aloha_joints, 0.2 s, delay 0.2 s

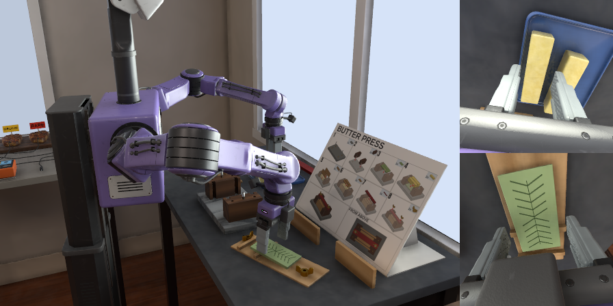R joints 134 61 32 124 83 76 -103, 400 -259 49, -7 8 -99, -77 -64 0, 78. L joints 105 55 67 94 -53 -95 -100, 537 296 76, 0 0 -100, 25 -97 0, 42. Torso joints 729. Base. Camera 163 -1246 651, 13 93 -33, 99 -14 -3
[1.835, 0.962, 1.175, 1.641, -0.929, -1.662, -1.748, 0.45, 2.338, 1.070, 0.565, 2.161, 1.448, 1.323, -1.801, 0.83, 0.729, 0.000, 0.000, 0.000]

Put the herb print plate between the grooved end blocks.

[1.835, 0.963, 1.175, 1.641, -0.929, -1.662, -1.748, 0.45, 2.276, 1.055, 0.562, 2.148, 1.429, 1.258, -1.766, 0.83, 0.730, 0.000, 0.000, 0.000]
